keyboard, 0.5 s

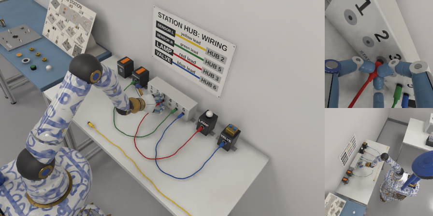R 48 922 899, 64 47 61, 77 -44 -46, 8, tips 0 -16 132, 5 3 129, -13 6 133. Base. Camera 970, 4 73 68, 100 -6 0

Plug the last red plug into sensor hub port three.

> d4 w4 x8 index 2 0 2 middle 1 0 -1
